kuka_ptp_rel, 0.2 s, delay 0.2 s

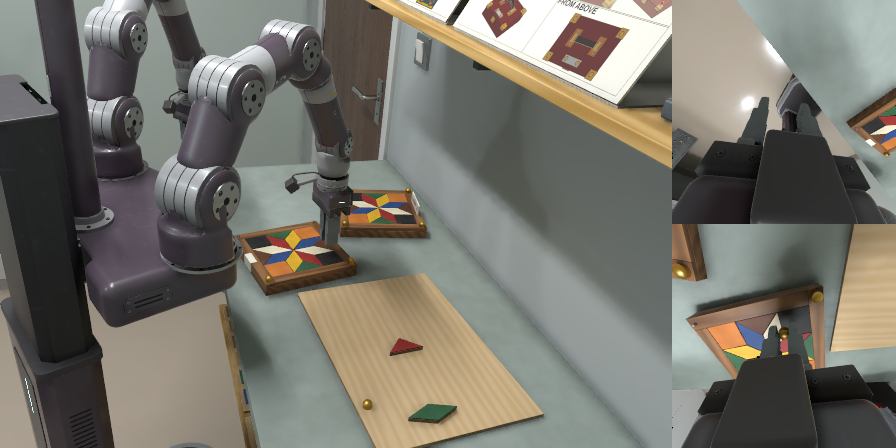R joints -20 27 38 84 -1 31 35, 435 -52 74, 0 -1 -100, -23 -97 1, 15. L joints 35 18 12 122 1 27 -18, 325 370 159, 1 0 -100, 30 -95 0, 42. Torso joints 773. Base. Camera -314 -972 756, 56 67 -48, 79 -61 6

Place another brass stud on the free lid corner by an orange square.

R: PTP_REL {A1 -3.30, A2 6.88, A3 -4.35, A4 -7.93, A5 0.32, A6 5.43, A7 1.29}
R: GRIP(9.0)
